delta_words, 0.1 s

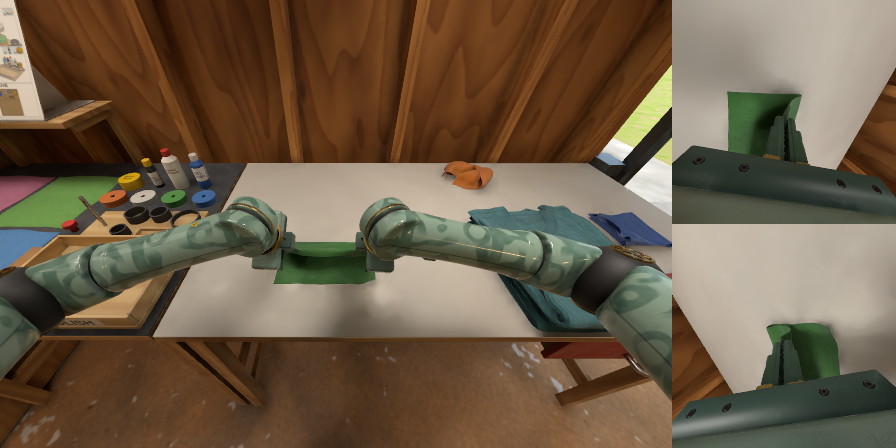R 86 418 362, 3 84 54, -5 54 -84, 3. L -124 420 369, 4 84 54, 4 -54 84, 3. Base. Head 0 43. Camera 1308, 0 68 73, 100 0 0

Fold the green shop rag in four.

R down 18 near 11 tipaway 2 close 3 L left 1 down 18 near 11 tipaway 2 tipright 1 open 3
